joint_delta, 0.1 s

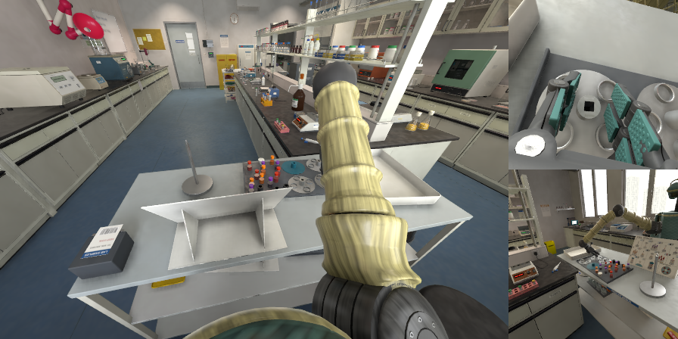R joints 128 36 -43 75 1 -88 -22, 444 -802 56, -56 41 -72, 59 81 0, 44. Torso joints 593. Base. Head -37 36. Camera 121 -59 608, 65 -49 -59, -60 -80 0

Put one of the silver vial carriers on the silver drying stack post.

R497502502499501502500500 B500500500
